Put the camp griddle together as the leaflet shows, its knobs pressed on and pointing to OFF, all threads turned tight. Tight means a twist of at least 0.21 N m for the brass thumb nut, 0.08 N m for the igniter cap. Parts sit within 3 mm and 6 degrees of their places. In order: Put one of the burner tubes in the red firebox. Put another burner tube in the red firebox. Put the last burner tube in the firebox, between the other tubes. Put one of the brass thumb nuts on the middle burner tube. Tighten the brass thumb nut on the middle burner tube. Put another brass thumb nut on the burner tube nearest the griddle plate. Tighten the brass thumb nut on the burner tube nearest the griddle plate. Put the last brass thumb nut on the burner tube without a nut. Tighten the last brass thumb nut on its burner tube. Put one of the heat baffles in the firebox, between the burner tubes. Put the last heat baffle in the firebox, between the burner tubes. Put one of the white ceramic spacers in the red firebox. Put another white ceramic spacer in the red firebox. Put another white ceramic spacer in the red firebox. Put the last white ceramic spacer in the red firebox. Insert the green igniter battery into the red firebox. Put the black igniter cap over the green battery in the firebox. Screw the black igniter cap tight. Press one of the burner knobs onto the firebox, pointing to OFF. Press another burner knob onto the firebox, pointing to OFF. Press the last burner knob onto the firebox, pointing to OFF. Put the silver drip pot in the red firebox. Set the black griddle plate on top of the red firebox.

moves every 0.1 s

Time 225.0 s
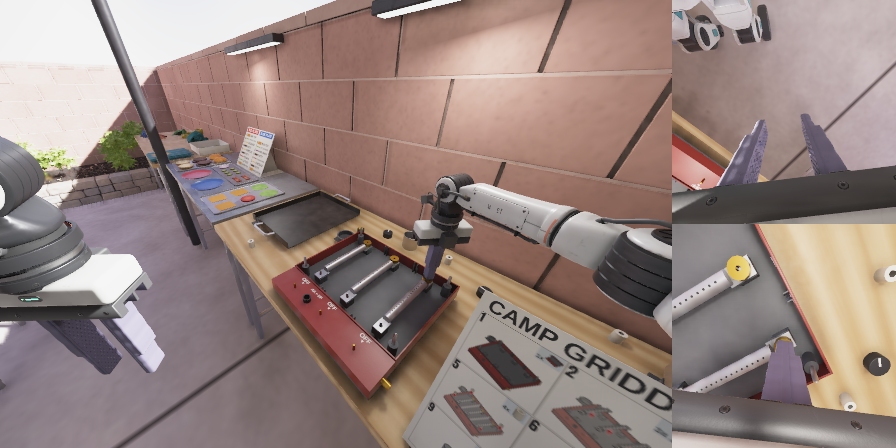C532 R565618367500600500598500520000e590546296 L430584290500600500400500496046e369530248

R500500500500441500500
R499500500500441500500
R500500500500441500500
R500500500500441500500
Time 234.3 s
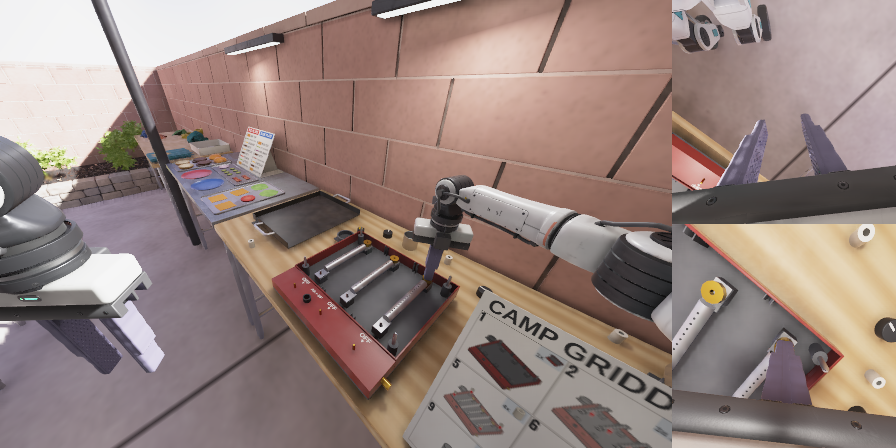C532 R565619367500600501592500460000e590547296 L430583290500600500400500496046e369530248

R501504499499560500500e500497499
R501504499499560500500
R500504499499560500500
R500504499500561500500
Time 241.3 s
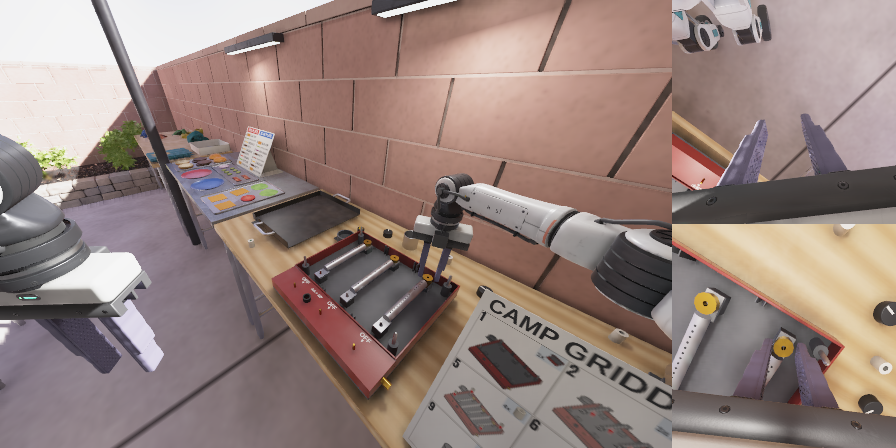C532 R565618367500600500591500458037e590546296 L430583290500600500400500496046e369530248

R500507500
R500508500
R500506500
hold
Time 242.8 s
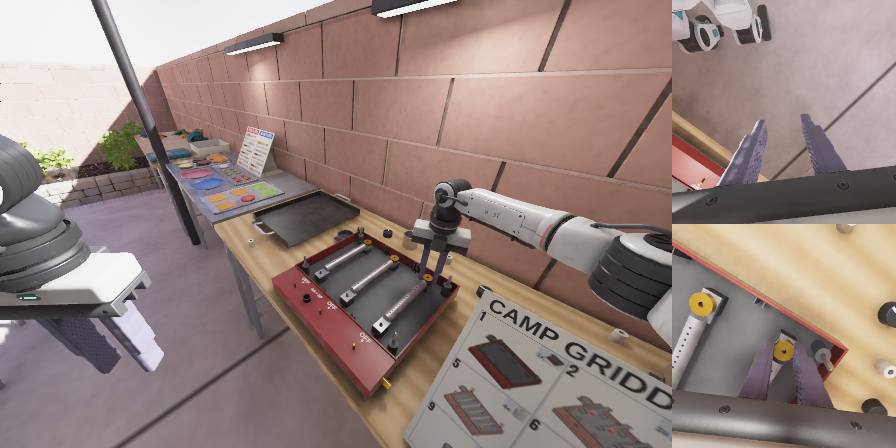C532 R565621367500600500589500455025e590548296 L430583290500600500400500496046e369530248

R500500500500518500500
R500500500500497500500
hold
hold
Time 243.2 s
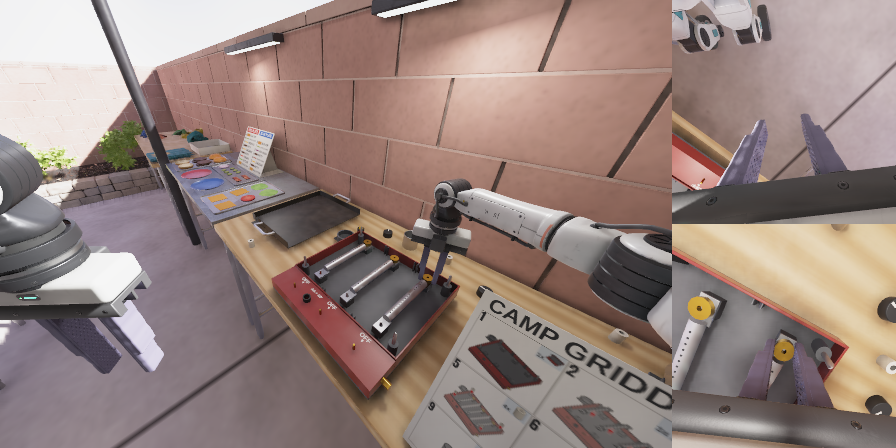C532 R565621367500600500588500453025e590548296 L430583290500600500400500496046e369530248

hold
hold
R500500500500507500500
R500500500500514500500
R500500500500512500500
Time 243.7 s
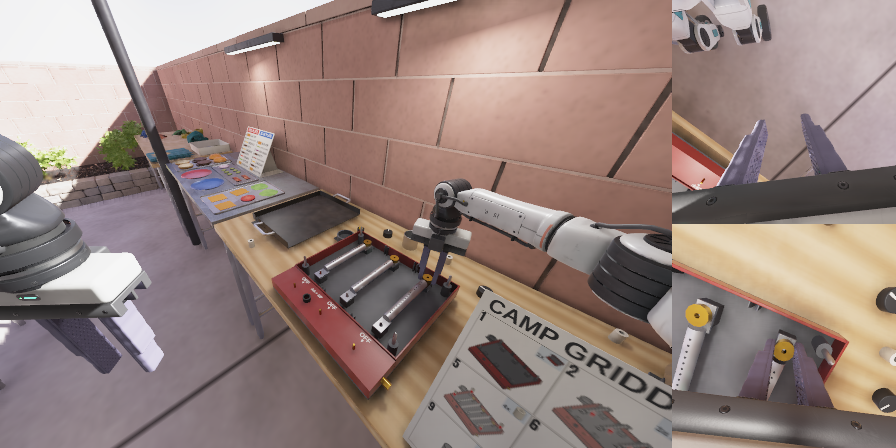C532 R565621367500600500583500444025e590548296 L430583290500600500400500496046e369530248

R500500500500506500500
hold
hold
R500500500500502500512
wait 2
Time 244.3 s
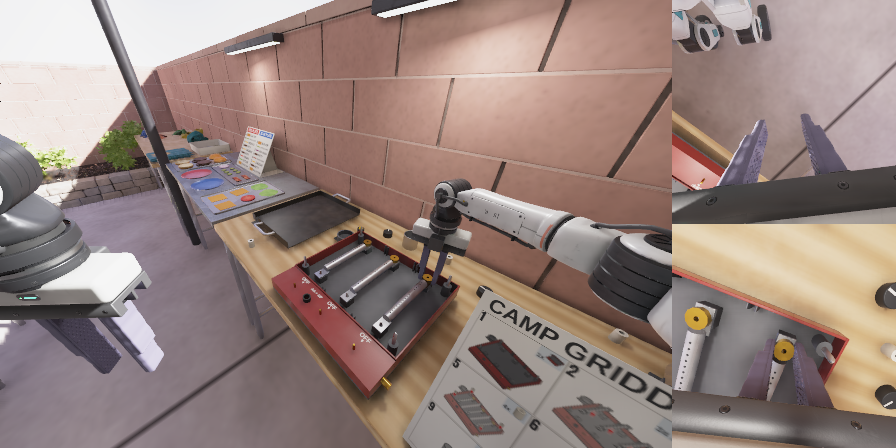C532 R565621367500600500582500443025e590548296 L430583290500600500400500496046e369530248

hold
hold
hold
R500493500
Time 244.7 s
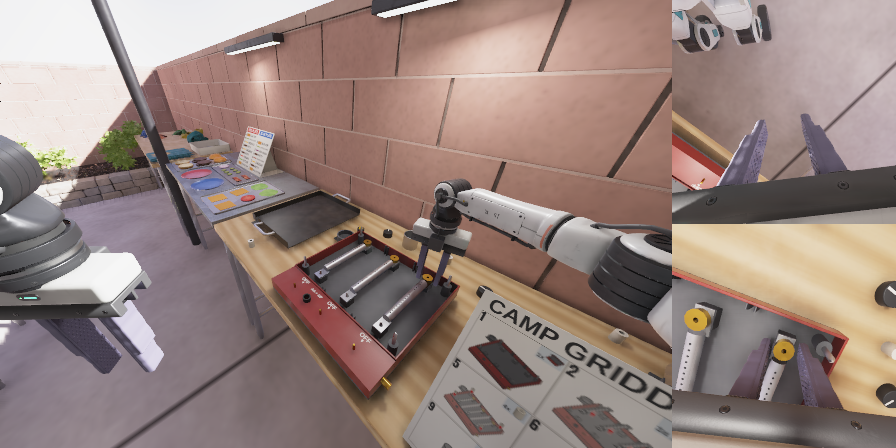C532 R565621367500600500581500442037e590548296 L430583290500600500400500496046e369530248

R501480499
R509470492500501500500
R522468480500502500500
R534474469500503500489
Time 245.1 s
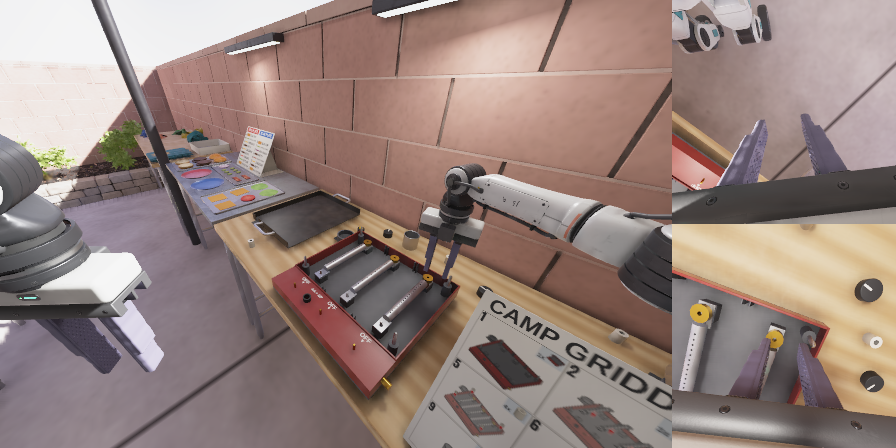C532 R569610363500600500580500440037e597543293 L430583290500600500400500496046e369530248

R540482462500504500500
R543488459499504500500
R544492458499504501500
R544494457499504501500
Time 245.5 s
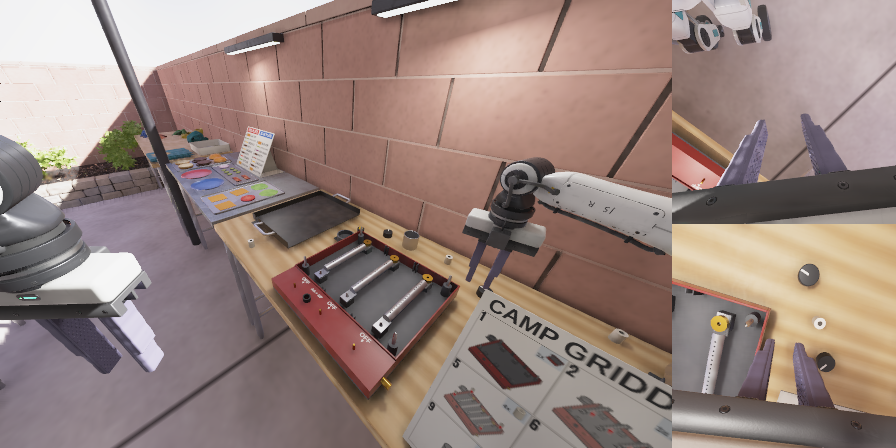C532 R588604346500600501577501436026e618541276 L430583290500600500400500496046e369530248

R544494457499505500500
R544494457499505500500
R544494457499505500500
R543494457499505500500
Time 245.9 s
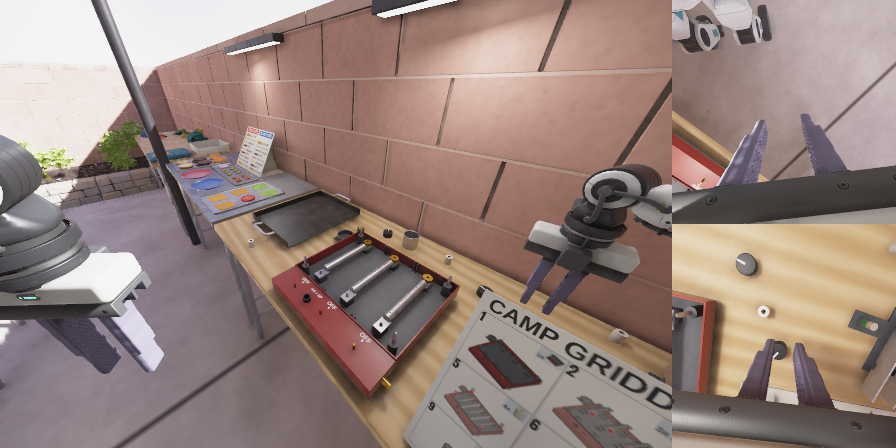C532 R607601327500600501571501430026e631542256 L430583290500600500400500496046e369530248

R542493457499505500500
R543493457499505500500
R543494457499505500500
R543494457499505500500
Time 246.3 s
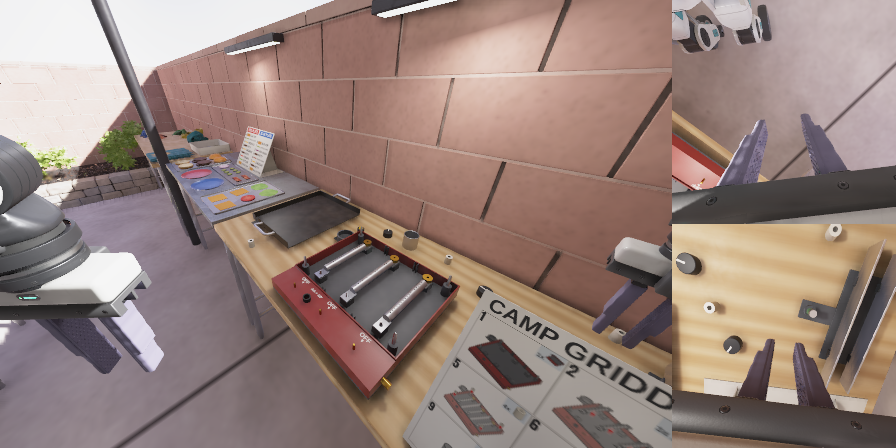C532 R626598308500600501566501425026e637543234 L430583290500600500400500496046e368530248

R543494457499505500500
R543495458500504499500e500505461
R544497458499504499500e498507464 Le499502500
R539500464499504500500e497506472
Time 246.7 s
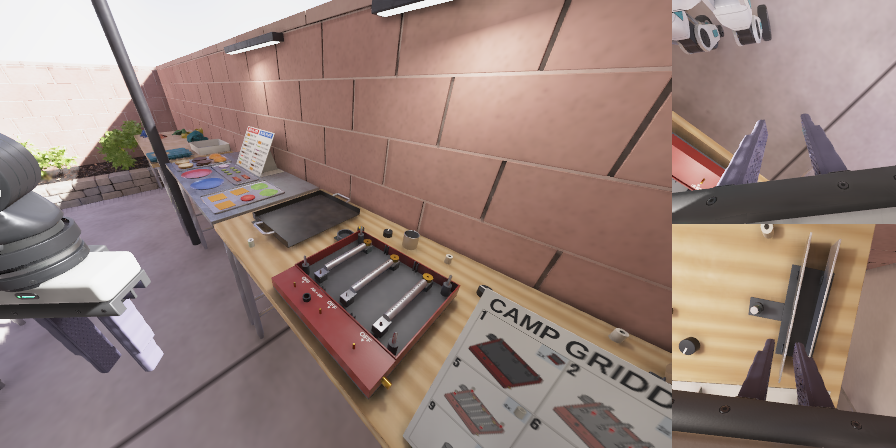C532 R645595289500600500561500420026e637545216 L430583290500600500400500496046e369530248

R528504473499503500500
R517505483
R507503493
R502501499
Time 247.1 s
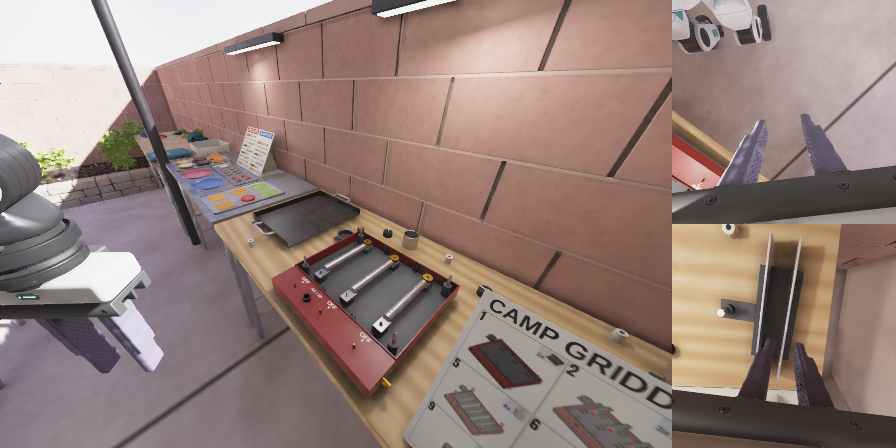C532 R654597281500600500558500419026e636545210 L430583290500600500400500496046e369530249

hold
hold
R503513502500501500500
R506528503
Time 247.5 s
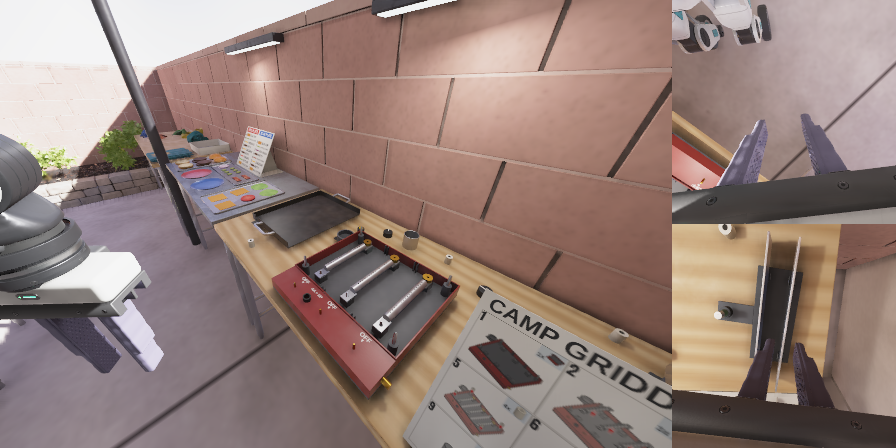C532 R655601282500600499558500418026e636545210 L430583290500600500400500496046e369530249

R508540504
R508546504
R505547503501501500500e500503502 Le500499500
R502543501
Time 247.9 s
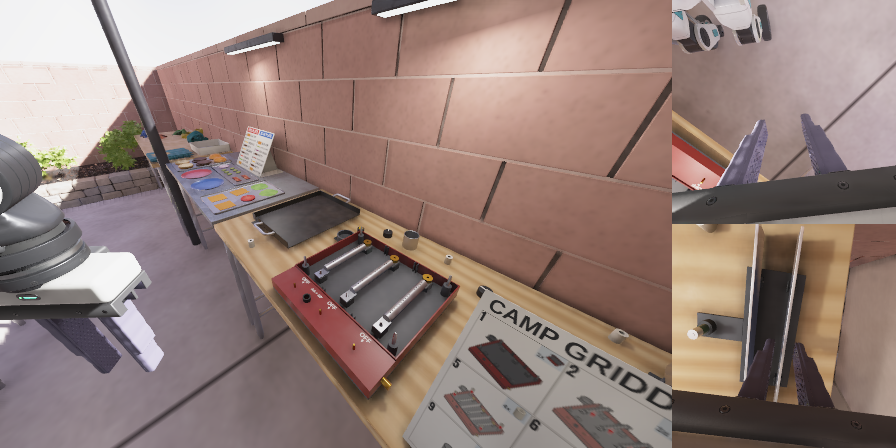C532 R657621283500600500557500418026e636546211 L430583290500600500400500496046e368530248

R501533500501500499500
R500522500
R500511500
R500503500
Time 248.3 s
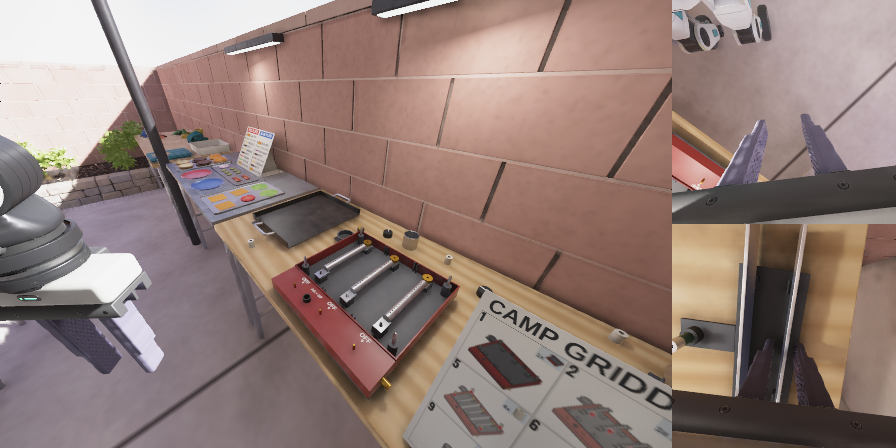C532 R658630283500600500557500418026e637546213 L430583290500600500400500496046e368530248

hold
R500499500500500500474
hold
hold
hold
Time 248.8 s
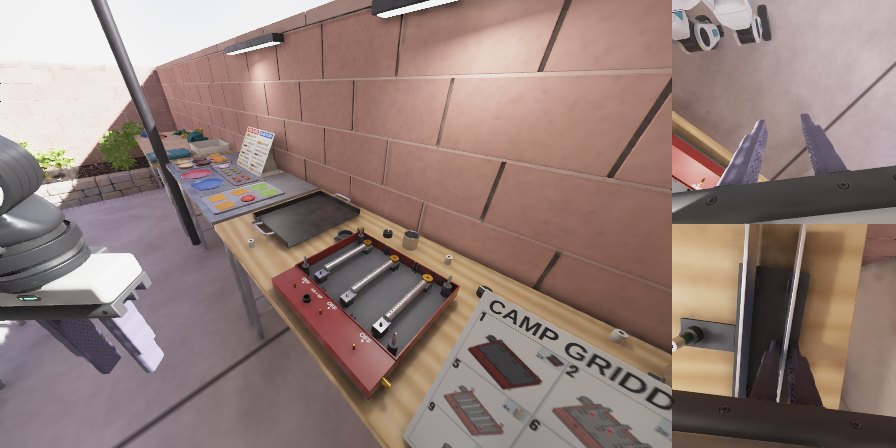C532 R658629283500600500557500418004e637546213 L430583290500600500400500496046e368530248

hold
hold
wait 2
R500488500
R498475501
